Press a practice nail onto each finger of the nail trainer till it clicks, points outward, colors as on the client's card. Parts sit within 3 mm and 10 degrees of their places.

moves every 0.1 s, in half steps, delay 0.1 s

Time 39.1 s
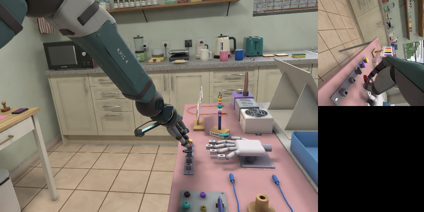C520 R518595420550587496515496599004t515533624i516559626m507545563e453483349

hold
hold
R515500509
R533500522
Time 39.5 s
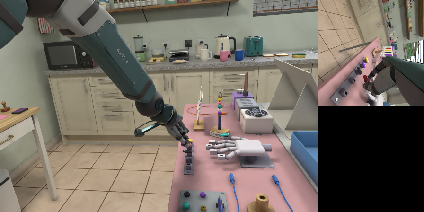C520 R519595420550587496515497599004t515533624i516559626m507545563e453483349

R554500537498502501500
R569500547498504501500
R573500549
R566500546498502501500
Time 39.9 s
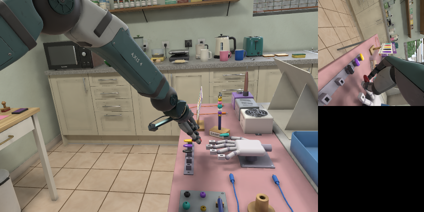C520 R530595428549587494517498599004t515533624i516559626m507545563e457490352

R554500537
R542504530500502500500
R525510518
R512514509
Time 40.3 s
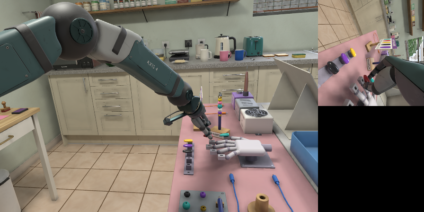C520 R541596435548587492518499598004t515533624i516559626m507545563e462502355

R504510502
R500508500
hold
R500502500
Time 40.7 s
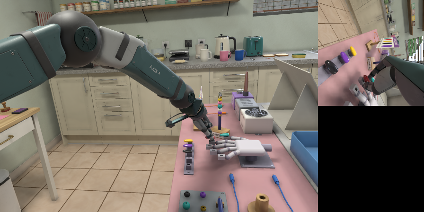C520 R542598436548587492518499598004t515533624i516559626m507545563e463505356

hold
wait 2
Rt500508498
hold
hold
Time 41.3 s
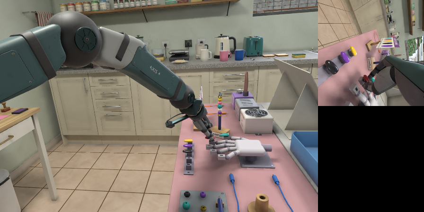C520 R542598436549587492518499598004t515533624i516559626m507545563e463505356

R500498500
R500496500501498497500
hold
R500500500
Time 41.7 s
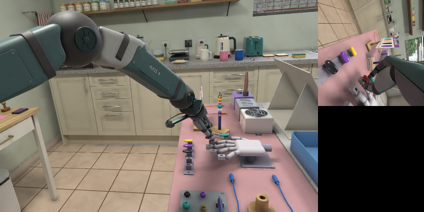C520 R542598436549587493518498598004t515533624i516558626m507545563e463505356

hold
R500504500
hold
hold
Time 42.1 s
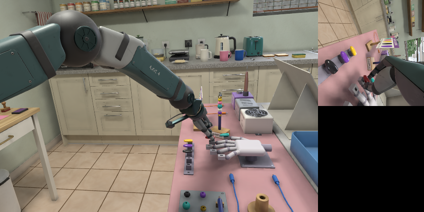C520 R542598436550586493517498598004t515533624i516558626m507545563e463505356

hold
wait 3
R501502502
R501504502
hold
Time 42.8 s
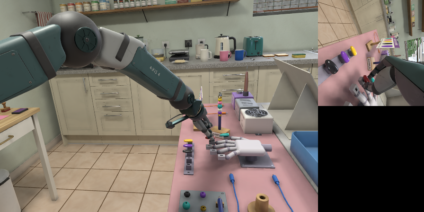C520 R542599436550586493517498598004t515533624i516558626m507545563e463505356

R500502500
R500502500
R500504500
R500504500
R500504500
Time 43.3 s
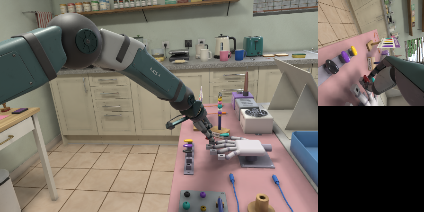C520 R542599436550586493517498598004t514533624i516558626m507545563e463506356

R500504500
R500504500
hold
hold
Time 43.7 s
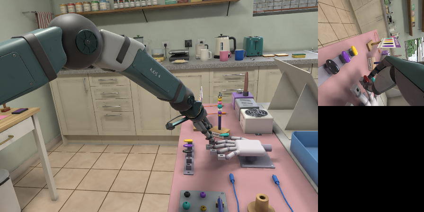C520 R542600436550586493517498598004t514533624i516558626m507545563e463506356

R499504498503496493500t502512496i502488496
R497506499504494488500t504522491i504478490m500500501
R499506498503500498500t506533484i507468482
R503504501500508512500
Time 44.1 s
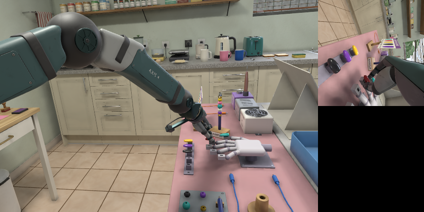C520 R542600436553584495515496599003t514534624i517558626m507545563e463505356

R506506501495512519500t506533485i505467482m500500499
R506506501495510519500t506533484
R503508501499504506500t507533484
R499510498505496492500
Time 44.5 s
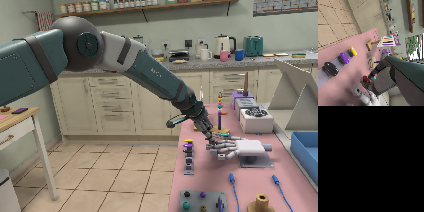C520 R542600436545589491521499598002t513534624i516557625m507545563e463508356

R496510498507492484500
R497512499505492485500
R500510500501498497500
R506510501497506511500
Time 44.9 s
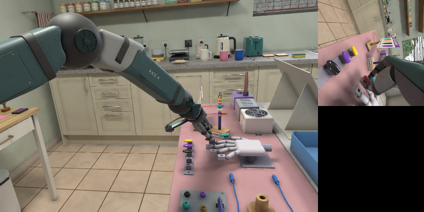C520 R542600436552585496518494598002t513534624i516557625m507545563e463506356

R508510502495510519500
R506510501495510519500
R503512501499504506500
R499512498503496493500
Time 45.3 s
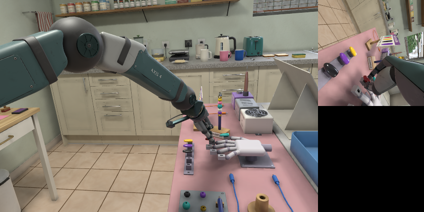C520 R542600436544590491523498597002t513534624i516557625m507545563e463508356

R497510499504496491500
R500510500
hold
hold
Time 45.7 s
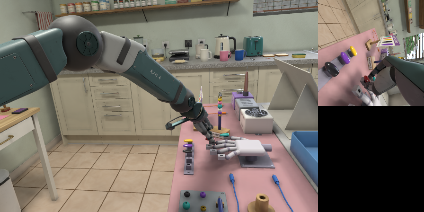C520 R542600436547588494522495598002t513534623i516558625m507545563e463507356

R500512500501498497500t509536481i508465480
R499512498501498494500t509537480i508464479
R500514500502500499500
R503514501499504506500
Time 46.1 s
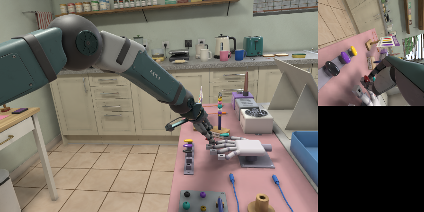C520 R542601436549587495520494598002t513535623i516558625m507545563e463507356

R503514501499506510500
R503516501499506510500
R503518501499502503500
R500518500501498497500
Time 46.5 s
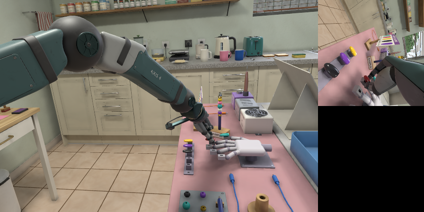C520 R542601436545589494524495597002t513535623i516558625m507545563e463508356

R500516500502498496500
hold
hold
R501512502t509535483i507466481
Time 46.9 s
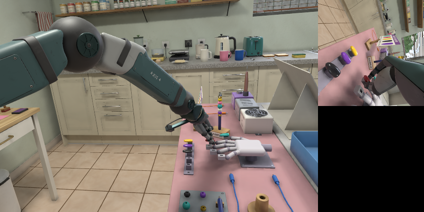C520 R542602436547588495523493597002t513535623i516558625m507545563e463508356

R501508502497498499500t509531485i506469484
R501504502496496498500t509529487i506472486
R500500500496496498500t508527488i505474487
R498498501496496498500t507526489i504475488
R498496501t507525490i505476489
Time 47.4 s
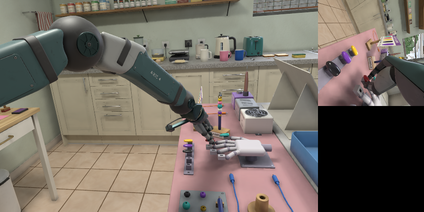C520 R542601436548587494521495598002t515534623i516558625m507545563e463507356

R498496501497498499500t506524491
Rt506523491i504477490
R500498500
Ri504478491
